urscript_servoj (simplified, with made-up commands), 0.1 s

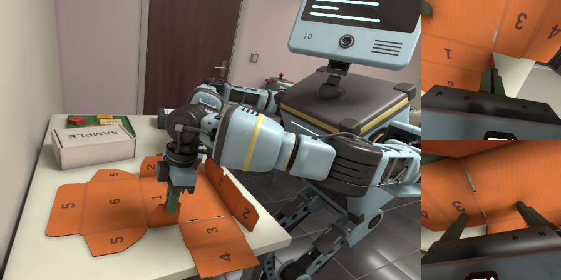R joints 127 22 -95 92 -102 81 -108, 591 -73 837, 28 0 -96, 2 100 0, 110. L joints 131 15 -95 55 95 -88 40, 673 129 883, 8 -1 -100, 1 100 0, 4. Torso joints 304. Base. Camera 818 566 1253, -41 -83 -38, -91 38 16
right: servoj([2.2141, 0.3839, -1.6530, 1.6022, -1.7864, 1.4175, -1.8811])
right: rq_move(0)
left: servoj([2.2874, 0.2559, -1.6610, 0.9682, 1.6628, -1.5356, 0.7016])
left: rq_move(247)
set_torso([0.304])
set_base([0.000, 0.000, 0.0000])

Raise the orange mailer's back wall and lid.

right: servoj([2.1821, 0.3823, -1.6710, 1.5899, -1.7919, 1.3914, -1.9049])
left: servoj([2.2898, 0.2389, -1.6588, 0.9389, 1.6615, -1.5473, 0.6977])
left: rq_move(255)
set_base([0.000, 0.000, 0.0003])
